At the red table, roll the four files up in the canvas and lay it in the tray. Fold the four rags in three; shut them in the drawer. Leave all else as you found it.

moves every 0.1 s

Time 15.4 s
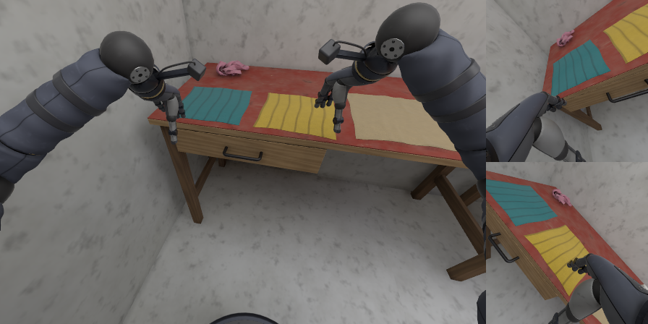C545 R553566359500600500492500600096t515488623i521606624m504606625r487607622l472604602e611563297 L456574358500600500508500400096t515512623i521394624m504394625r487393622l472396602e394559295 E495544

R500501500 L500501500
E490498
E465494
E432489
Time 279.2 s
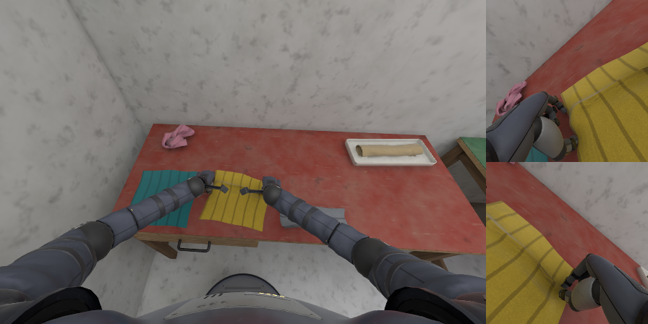C555 R524698349500600502511498599000t515538624i517551625m507545563r490543556l478542551e575624268 L463698356500600502489502401032t516480623i515411623m506455573r490460566l479461560e412616276 E500554

L500505498t504516501i500507502
Lt502512501i500514502
Lt500508501i500512502
L500504498t499486499i502511499m500500499r500500499l500499499
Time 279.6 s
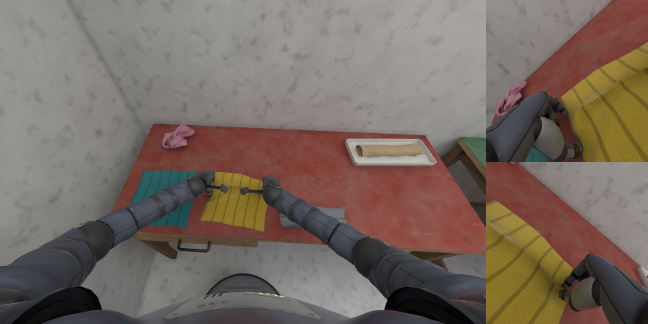C555 R524698349500600502511498599000t515538624i517551625m507545563r490543556l478542551e575624268 L463698356500600502489502401036t518490624i514422626m506456574r490460566l478461560e412616276 E500554

Lt500467494i503523496m500500497r500500497l501500497
Lt501455487i504533490
Lt502466489m500500497r500500497l501499497
Lt500487497i501510497m500500497r500500497l501499497
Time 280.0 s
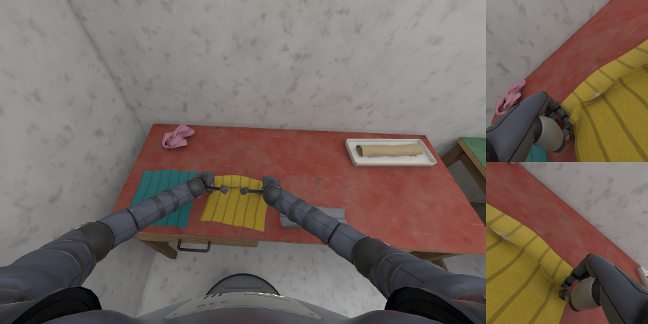C555 R524698349500600502511498599000t515538624i517551625m507545563r490543556l478542551e575624268 L463699355500600502489502401000t518455618i517446620m506456571r490460562l479460556e412616275 E500554

Lt498524507i498481505m500500502r500500502l500500502
Lt498527507i498479505m500500502r500499503l500501504
Lt498524505i498481504
Lt499517501i499488501m500500502r500500502
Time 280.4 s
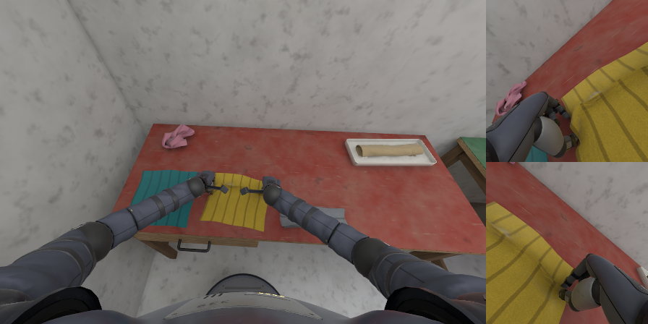C555 R524698349500600502511498599000t515538624i517551625m507545563r490543556l478542551e575624268 L463698355500600502489502401019t516475624i515425626m506456572r490459565l479461559e412616276 E500554

Lt499513501i500497500
Lt499512501i500500499m500500502
Lt499510501i500502500
hold
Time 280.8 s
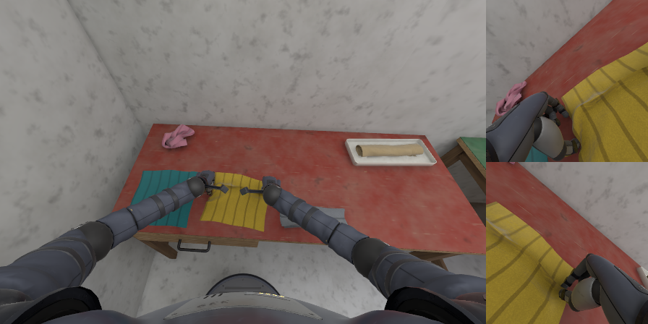C555 R524698349500600502511498599000t515538624i517551625m507545563r490543556l478542551e575624268 L463698356500600502489502401028t515483624i515424625m506456574r490460566l479461560e412616276 E500554

L500501501500500500500t500501500i500502500
L500500500t501492499i501507499m500500499
L500498500t502478496i502518496m500500497r500500497l500500498
L500494501t503468492i504527492l501500497
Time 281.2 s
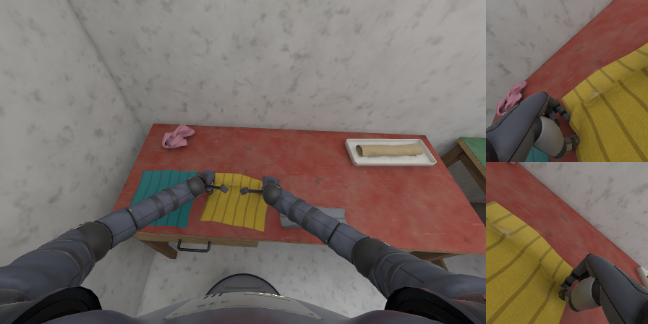C555 R524698349500600502511498599000t515538624i517551625m507545563r490543556l478542551e575624268 L463697355500600502489502401010t516471623i516437623m506456572r490460564l479461559e412616275 E500554

L501491502t499503501i499496501m500500501r500500501l500500501
L504492503r500500502l500500502
L504496503l500500502
Li499494501
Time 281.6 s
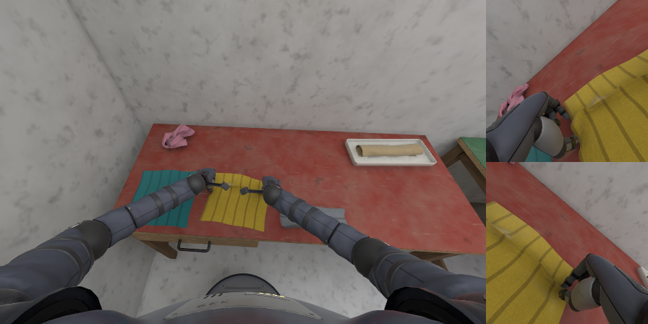C555 R524698349500600502511498599000t515538624i517551625m507545563r490543556l478542551e575624268 L465694356500600502489502401020t515478624i515429625m506456574r490460566l479461560e411615276 E500554

Lt500502500
hold
R500501500
hold
hold
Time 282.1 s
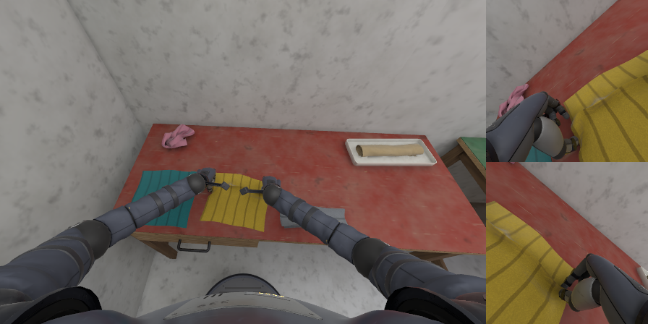C555 R524698348500600501511499599000t515538624i517551625m507545563r490543556l478542551e575624268 L465694356500600502489502401021t515479624i515428625m506456574r490460566l479461560e411615276 E500554

hold
hold
L503500501t500497500i500502500
L506500503t501492499i501507499m500500499r500500499l500499499
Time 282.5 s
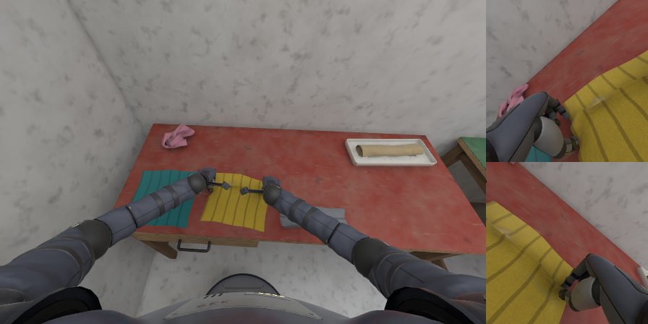C555 R524698348500600501511499599000t515538624i517551625m507545563r490543556l478542551e575624268 L466694356500600502489502401020t515477624i515429625m506456574r490460566l479461560e411615276 E500554

L508500504t500497500i500502500m500500501r500500501l500499500
L509501504t500501500m500500501
L506505502m500500501r500500501
L502510501l500501500
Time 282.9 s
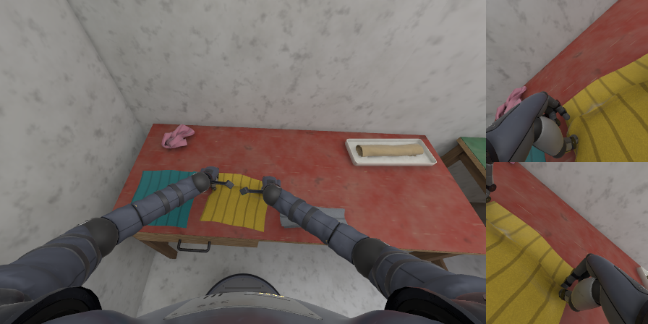C555 R524698348500600501511499599000t515538624i517551625m507545563r490543556l478542551e575624268 L468695358500600502489502401018t515476624i515430625m506457574r490460566l479460560e414616277 E500554

L501511500i500499500
L500509500
L500505500
hold
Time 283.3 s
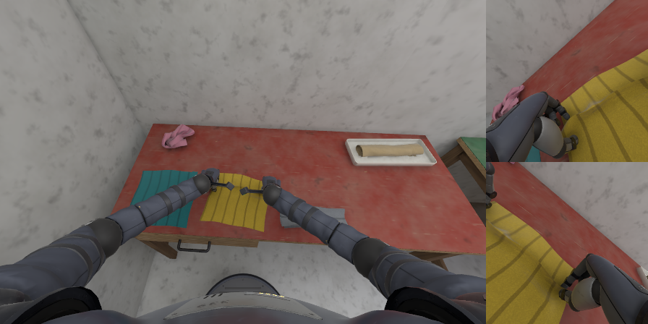C555 R524698348500600501511499599000t515538624i517551625m507545563r490543556l478542551e575624268 L468697358500600502489502401019t515477624i516430625m506457575r490460566l478461560e417617277 E500554

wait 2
L500502500
L500503500
L500504500
L500504500
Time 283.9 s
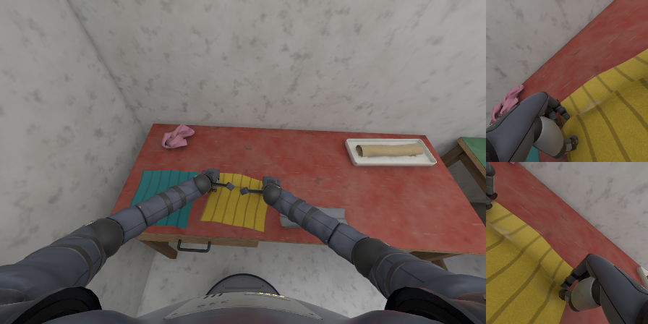C555 R524698348500600502511499599000t515538624i517551625m507545563r490543556l478542551e575624268 L469698358500600502489502401019t514477624i516430625m506457575r490460566l478461560e417617278 E500554

L500504499
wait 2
L499504500t501496500i499504500
hold
Li500505500
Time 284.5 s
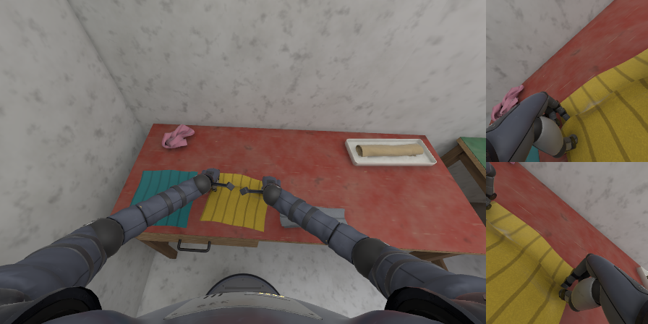C555 R524698349500600502511498599000t515538624i517551625m507545563r490543556l478542551e575624268 L469698358500600502489502401015t514475624i515432625m506457574r490460566l478461560e417617278 E500554

Lt501496500i501505500
Li501505500
Lt500496500i500505500
L499504499t500496500i500506500
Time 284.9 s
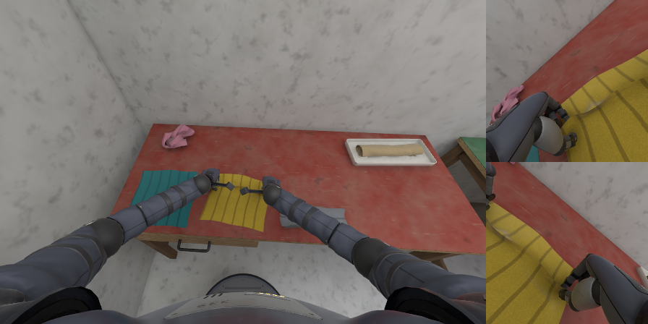C555 R524698348500600502511498599000t515538624i517551625m507545563r490543556l478542551e575624268 L469698358500600502489502401010t515472624i515437626m506457574r490460566l478461560e417617278 E500554

Lt500496500i500506500
Lt501496500i501506500
Lt501496500i501507499
Lt500496500i501507499
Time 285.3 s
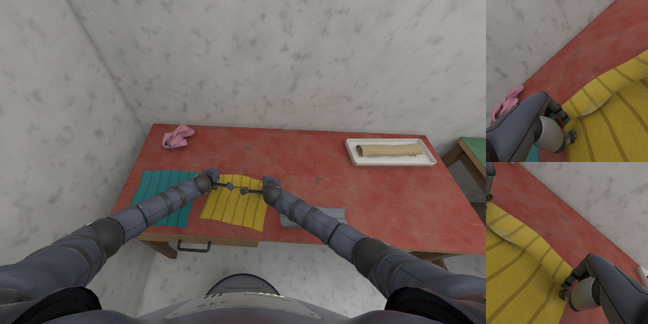C555 R524698348500600502511499599000t515538624i517551625m507545563r490543556l478542551e575624268 L469698358500600503489503401003t515468624i516443626m506457574r490460566l478461560e417617278 E500554

Lt500496500i501507499
Lt500495500
Lt500494500i500501500
Lt500497499i500503499
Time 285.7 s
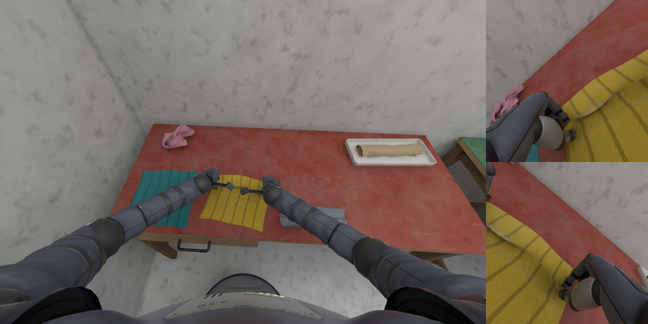C555 R524698349500600502511498599000t515538624i517551625m507545563r490543556l478542551e575624268 L469698358500600502489502401001t515466625i516444626m506457574r490460566l478461560e417617278 E500554

Lt501486495i502515495m500500498r500500498l501499499
Lt503476490i505526489m500500497r500500497l501500497
Lt503469486i506531484m500500497r500500497
Li506529484m500500497r500500497l501500497
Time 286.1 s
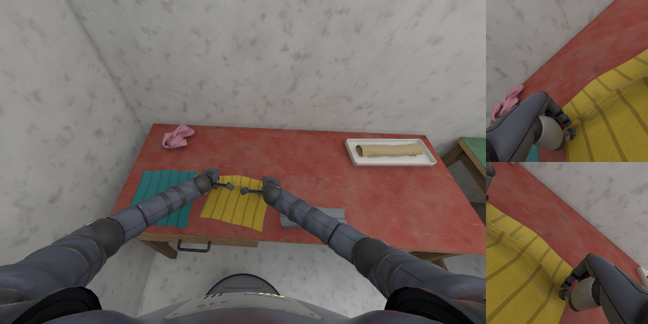C555 R524698348500600502511499599000t515538624i517551625m507545563r490543556l478542551e575624268 L469698358500600502489502401000t515463624i517449625m506456571r490460563l479461557e417617278 E500554

Lm500500497r500500497
Li506530483m500500497r500500497l501500498
Lm500500497r500500497l500500498
Lt503469485m500500497r500500497l500500498
Lm500500497l500500498
